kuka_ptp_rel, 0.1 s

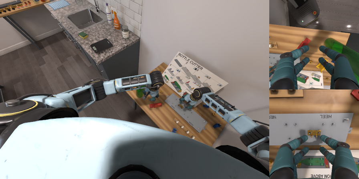R joints 31 50 -62 76 58 -62 -29, 434 -348 73, 1 -1 -100, 59 81 -1, 31, tips 19 -24 131, 19 23 131, -19 23 131, -19 -23 131. L joints 41 7 -71 88 -140 96 130, 383 -40 199, 1 1 -100, 51 86 1, 26, tips 18 21 131, 19 -21 131, -19 -21 131, -19 20 131. Torso joints 944. Base. Camera 115 12 803, 43 10 -90, 22 -98 0

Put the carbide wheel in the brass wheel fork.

R: PTP_REL {A1 0.26, A2 0.78, A3 0.36, A4 1.29, A5 0.58, A6 -1.03, A7 0.18}
R: GRIP(30.9)
